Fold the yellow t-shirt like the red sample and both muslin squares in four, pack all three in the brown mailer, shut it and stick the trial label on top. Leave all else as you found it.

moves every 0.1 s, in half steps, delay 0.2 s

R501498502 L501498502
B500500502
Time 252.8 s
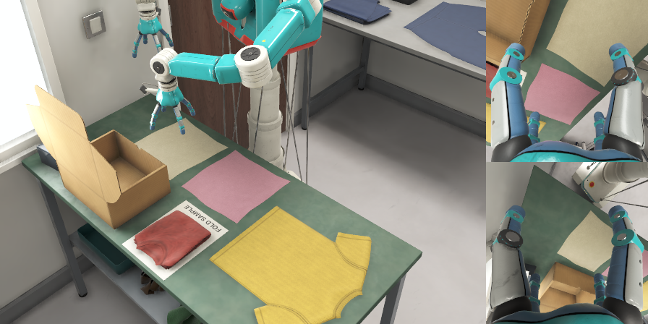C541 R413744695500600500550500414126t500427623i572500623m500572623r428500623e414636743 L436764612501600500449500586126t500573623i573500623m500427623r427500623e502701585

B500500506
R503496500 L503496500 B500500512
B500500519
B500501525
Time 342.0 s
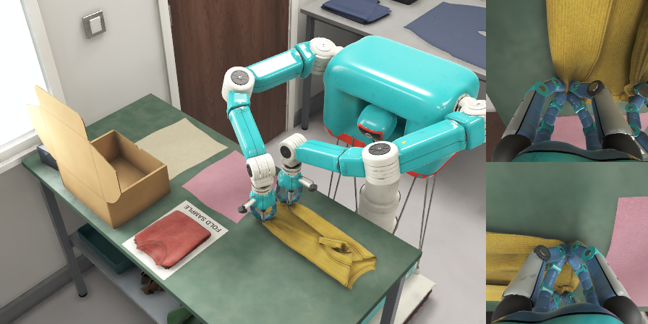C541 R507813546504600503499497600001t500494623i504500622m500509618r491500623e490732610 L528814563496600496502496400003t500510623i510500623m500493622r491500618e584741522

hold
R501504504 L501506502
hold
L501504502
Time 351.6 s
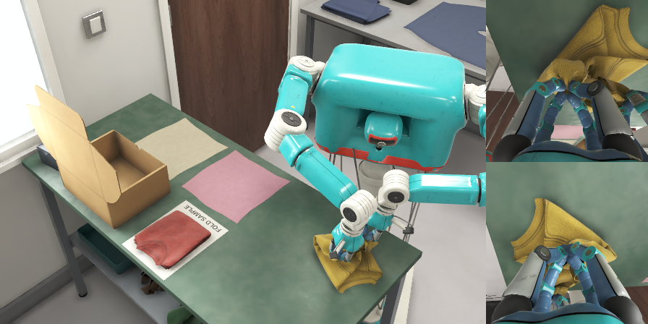C541 R559798492490599513485486598000t500495622i505500623m500509618r493500623e522726542 L580797509478596514513518402002t500509623i510500623m500493622r491500618e661735494

R511518488503504505500 L513518481506504508500
R509516489502504506500 L513518484506504508500
R508512490 L511514488505504507500
R504510492500502503500 L507510493503504505500
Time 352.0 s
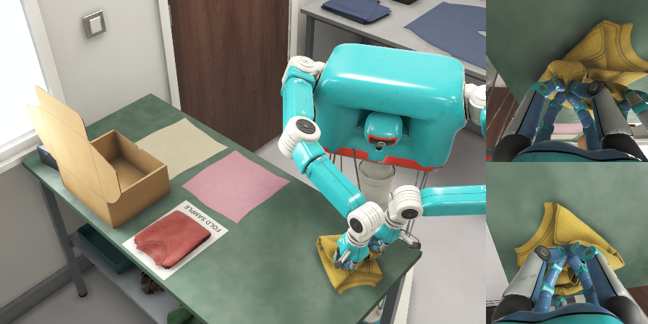C541 R562802488488598515489483598000t500495622i505500623m500509618r493500623e531732541 L583802505472594520508523403002t500509623i509500623m500493622r491500618e669740494

L503504498
R503500500 L502500499
hold
hold
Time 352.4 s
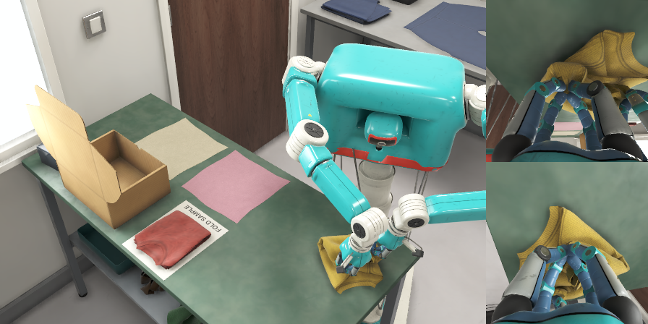C541 R562804487486598516491483598000t500495622i505500623m500509618r493500623e536734541 L584804503470593523505525403002t500509623i509500623m500493622r491500618e671743494

hold
hold
hold
hold
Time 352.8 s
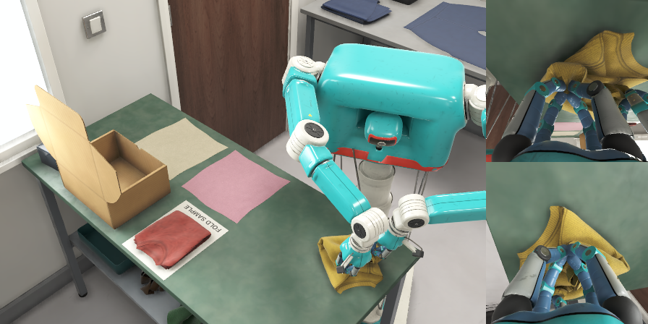C541 R563804486486598515491483598000t500495622i505500623m500509618r493500623e537735541 L584804503470593523505525403002t500509623i509500623m500493622r491500618e671743494

R498498501 L500498500505500504500
R497498500502500499500 L501498494509500506500
R496500498 L503500490513500508500
R496500501502500499500 L503500490517500510500
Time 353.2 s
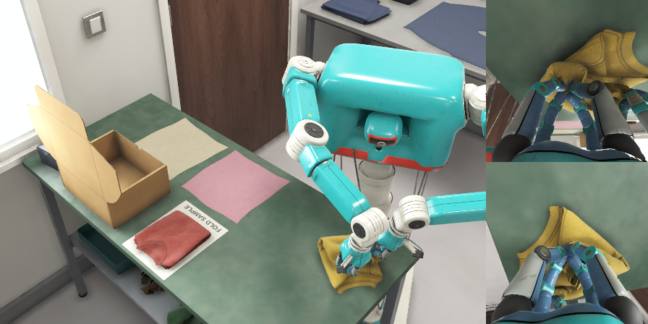C541 R562805486486598515491483598000t500495622i505500623m500509618r493500623e537735541 L584804503468591525505528404002t500509623i509500623m500493622r491500618e672744494

R494502499 L502500489521500512500
R493502497502500499500 L501502487524500513500
R494502499502500499500 L502502486522500514500
R494500499 L502500486521500512500
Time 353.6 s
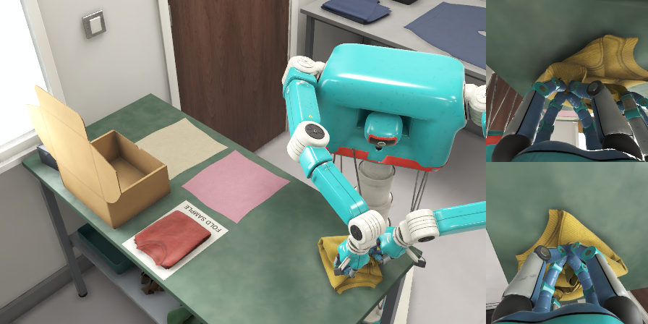C541 R561805486487598517491482598000t500495622i505500623m500509618r493500623e537736541 L584805500461584537502541409002t500509623i510500623m500493622r491500618e674748495

R494500499502500499500 L502500489520500511500
R494500499 L500500490518500512500
R497500500 L501500492516500508500
R497498500 L501500494512498506500
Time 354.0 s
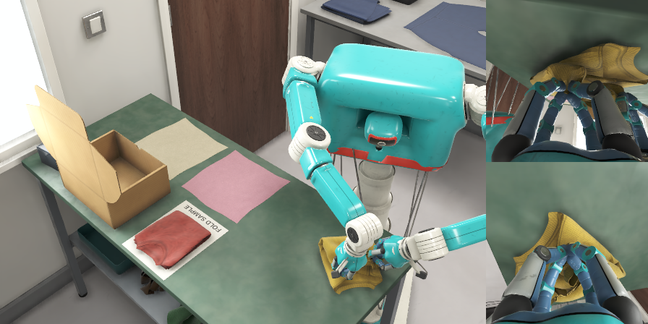C541 R560806485488598518490481598000t500496622i505500623m500509618r493500623e538737541 L584805497454574549498555416002t500509623i510500623m500493622r491500618e675754497

hold
L501498502501500502500
hold
hold
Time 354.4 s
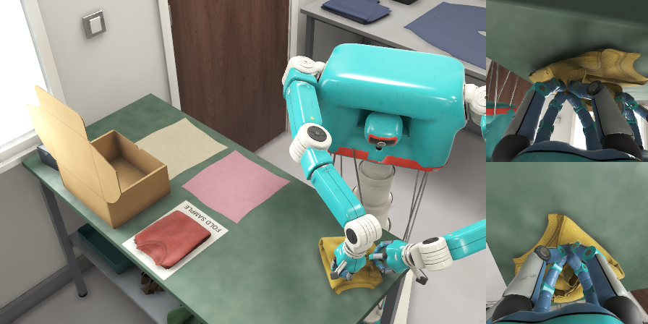C541 R559806485488598518490481598000t500496622i505500623m500509618r493500623e539738541 L584805496451568554496560420002t500509623i510500623m500493622r491500618e675758498

Rt500529474r540500458 Lt500470475i460500458m500537461r528500475
Rt500519484i472500473m500480485r531500473 Lt500479484i468500472m500528475r520500485
Rt500498496i496500493m500499499r506500493 Lt500499496i492500492m500504494r501500499
Rt500482501i517500500m500514505r485500500 Lt500514500i512500499m500485501r486500505
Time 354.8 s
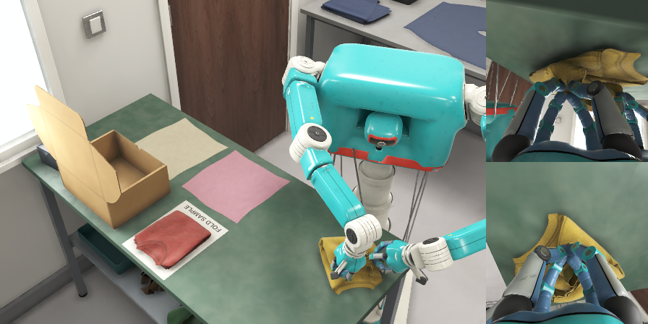C541 R559806485488598518490481598000t500495622i505500623m500509618r493500623e539738541 L584805496451568554496560420002t500509623i510500623m500493622r491500618e675758498

Rt500479502i520500501m500517506r481500501 Lt500516501i515500499m500481501r483500505
Rt500483502i522500502m500518506r479500501 Lt500517501i516500500m500480502r481500505
Rt500493500i511500501m500508502r489500501 Lt500508501i510500501m500489501r491500502
Rt500499500i503500501r497500500 Lt500501501i504500501m500497501r498500501
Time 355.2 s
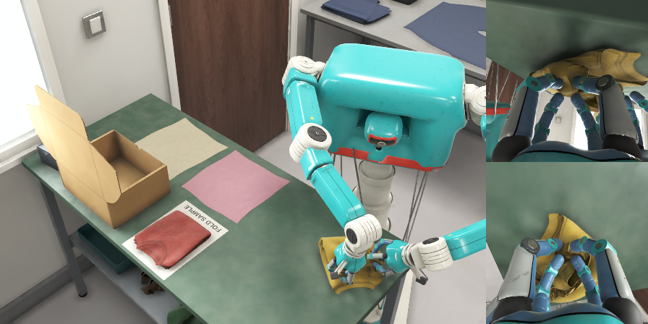C541 R559806485488598518490481598028t500479623i519500622m500521622r481500623e539738541 L584805496451568554496560420027t500522623i519500622m500481622r480500622e675758498

Rm500499500 L500498500t500499500i498500500m500502500r503500499
R500498503499502498500m500499500 Lt500491497i486500495m500514495r514500495
R498496501 L501496502t500483493i476500489m500524489r524500489
L501496502t500486494i480500491m500520491r520500491
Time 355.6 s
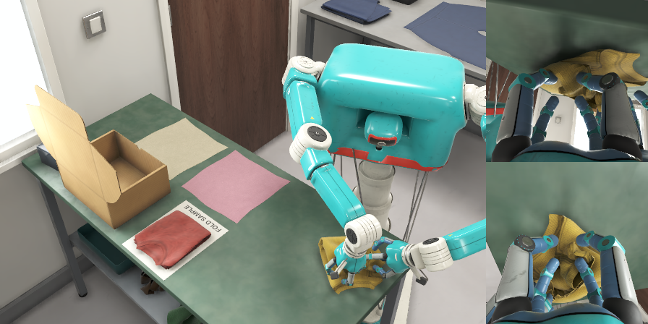C541 R559806485488598518490481598036t500475623i525500623m500525623r475500623e539738541 L584805496451568554496560420037t500525623i525500623m500475623r476500623e675758498

L502496499t500494498i491500497m500509497r509500497
R503496500 L503496498t500500501i500500502m500499502r500500501
L502494499t500502502i503500503m500497503r498500502
R500492500499500498500 L504494495498500497500t500502502i504500503m500495503r497500503
